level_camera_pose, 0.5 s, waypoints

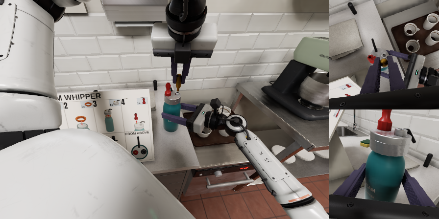R 24 346 388, -81 21 54, 56 0 83, 78. L 48 175 353, 6 87 49, 99 -1 -11, 17. Base. Head 43 41. Camera 1366, 0 66 75, 100 0 0
R506587347419521554556500583078 L512544338506587549599499489017 B500500500 E500500

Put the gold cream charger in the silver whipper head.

R506586347419521554555501583067 L512546342505587549599500489012
